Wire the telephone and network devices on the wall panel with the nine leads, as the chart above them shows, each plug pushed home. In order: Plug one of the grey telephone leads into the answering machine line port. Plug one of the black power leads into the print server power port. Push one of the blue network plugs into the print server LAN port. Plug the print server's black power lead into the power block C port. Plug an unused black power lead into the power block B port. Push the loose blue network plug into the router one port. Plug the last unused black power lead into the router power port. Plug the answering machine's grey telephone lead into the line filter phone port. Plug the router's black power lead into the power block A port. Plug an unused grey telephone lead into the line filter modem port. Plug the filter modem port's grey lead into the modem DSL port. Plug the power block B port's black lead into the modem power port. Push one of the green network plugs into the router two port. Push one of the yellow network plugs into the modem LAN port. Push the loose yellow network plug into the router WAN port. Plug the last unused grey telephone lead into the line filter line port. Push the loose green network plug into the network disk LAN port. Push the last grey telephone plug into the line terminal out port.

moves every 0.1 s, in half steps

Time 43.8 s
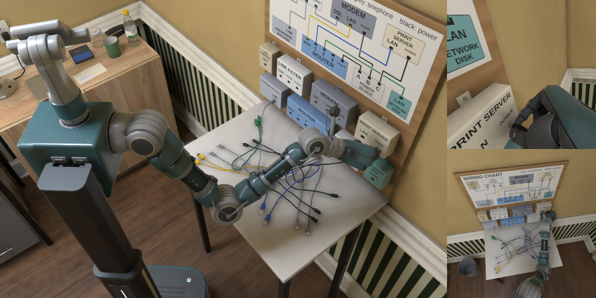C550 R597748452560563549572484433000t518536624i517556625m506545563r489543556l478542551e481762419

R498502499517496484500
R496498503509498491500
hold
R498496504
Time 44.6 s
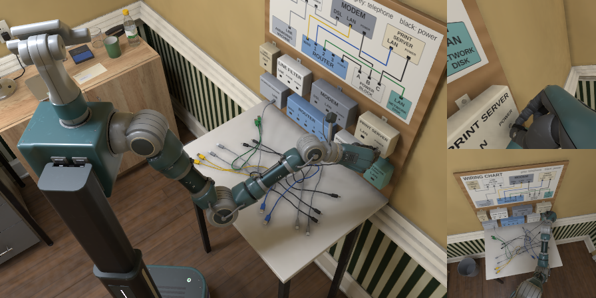C550 R597748452564554555572484432000t518536624i516556625m506545563r489543556l478542551e477764419

R501498512i506473486
R502498514
R503498512
hold
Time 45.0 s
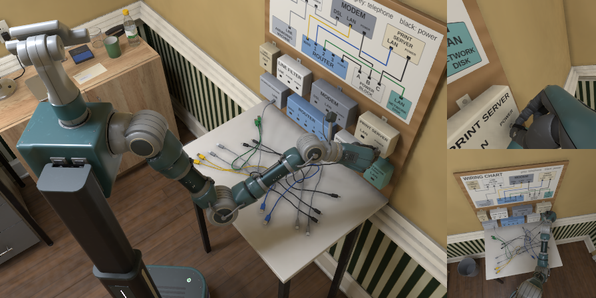C550 R597748453564554554571484432000t518536624i516556625m506545563r489543556l478542551e477764420

hold
hold
R504500515
R505500518
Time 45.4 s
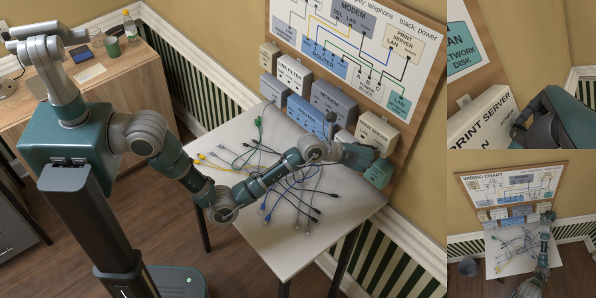C550 R597748453564554554571484432000t518536624i516556625m506545563r489543556l478542551e477764420

hold
hold
R504500515
hold
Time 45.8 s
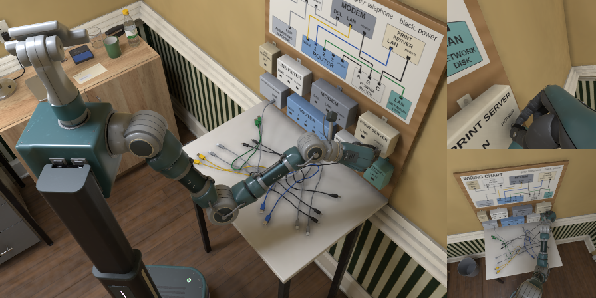C550 R598748453564554554571484432000t518536624i516556625m506545563r489543556l478542551e478764421

hold
hold
R506500516
R508502515
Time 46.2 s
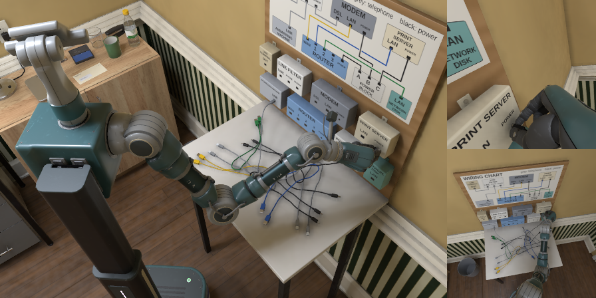C550 R598748453564554554571484432000t518536624i516556625m506545563r489543556l478542551e478764421

hold
Rt503528487
hold
R502500514t500528487
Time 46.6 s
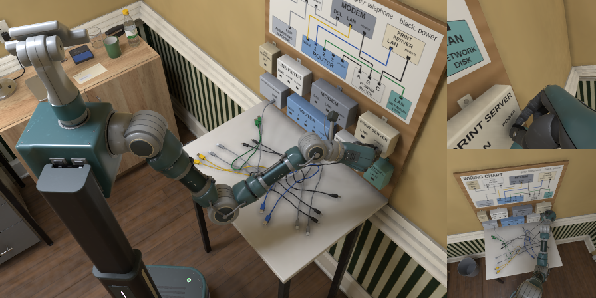C550 R598749454564554554571484432000t519536624i516555625m506545563r489543556l478542551e478764421

hold
R499500511
R496500503
R493500497
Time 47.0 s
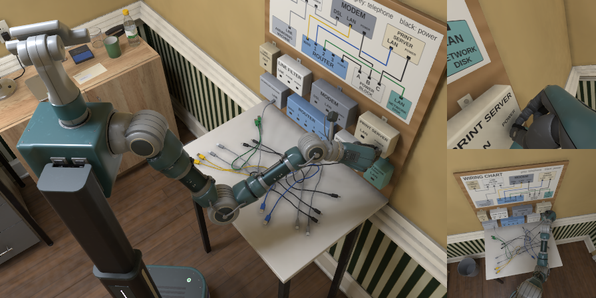C550 R598749454564554554572484432000t518536624i516556625m506545563r489543556l478542551e478764421

R491500496
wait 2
Rt500516494i503484493
Rt500501500i500498500
Rt500499500i500501500
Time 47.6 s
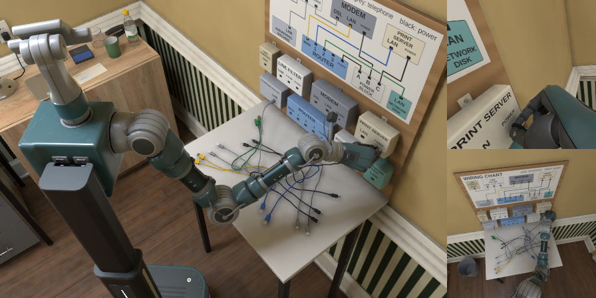C550 R598749453564554555572484432000t519536624i516557625m506545563r489543556l478542551e477764420

Rt500498500i500501500
Rt500498499i500501499
Rt500497499i500501499
Rt498496500i499504499m500500502r500499502l500499501
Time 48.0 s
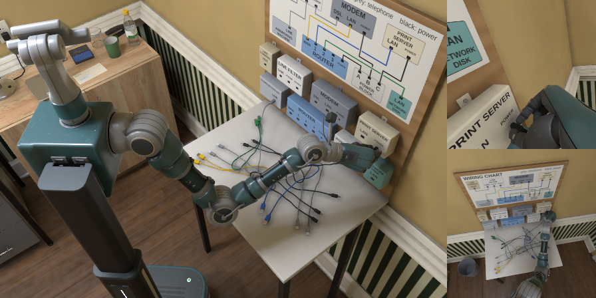C550 R597749453564554555572484432004t519533624i516559625m506545563r489543556l478542551e477764420

Ri499505500m500499507r500498506l501498505
R490496493t497498501m500499505r500499504l500499503
R475488482i500501501m500497505r500498506l501499505
R460480472500496500500m500498504r500499505l501499504e483502461
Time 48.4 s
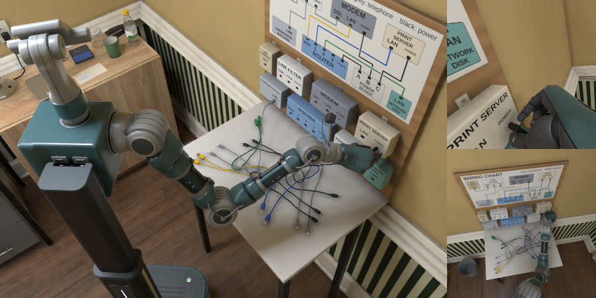C550 R596748451564554555572484432009t516530624i515565625m506543568r490541561l478540555e476765418

R446474468500486500500i500499500m500499504l501499504
R440476467499476502500t500497500i500502500
R437480475498466504500m500501502r500500501l500500501
R438484482498462504500
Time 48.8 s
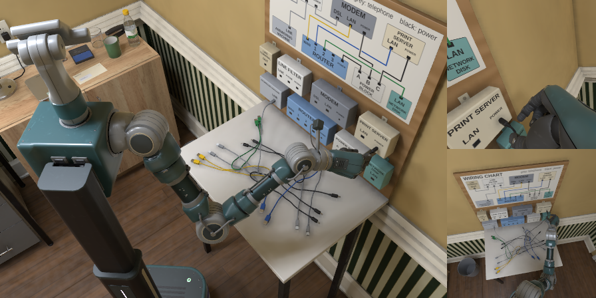C550 R584744446554555563581484444011t516528625i515566626m507542572r490540565l479539559e470764403

R439488489496460503500m500501502
R443490493496460503500
R447492495496458503500
R451492497496458503500
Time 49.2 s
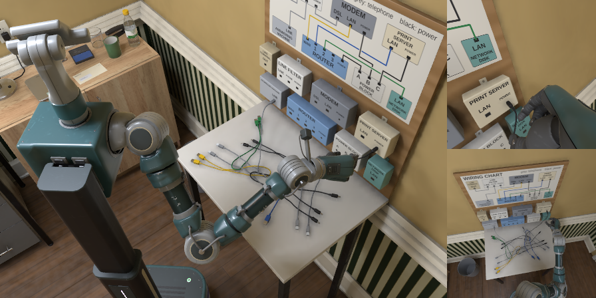C550 R571742444533558574594485470013t516527624i515566626m507543574r490540566l478539559e464756384

R453492498496460503500
R456492499496460503500
R458494500496460503500
R457494502495460502500
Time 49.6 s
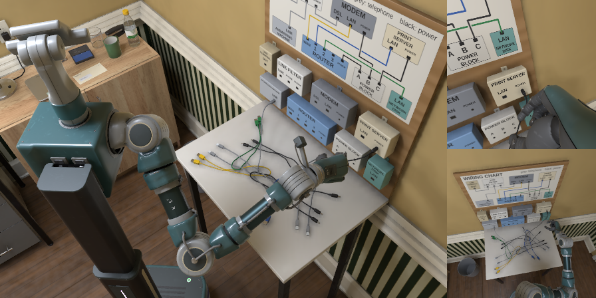C550 R562741443513561578599487494013t516527624i515566626m507543574r490540566l478539559e463747372

R457496502495460502500
R459494503496460500500
R461496504497460501500
R460496505496460500500
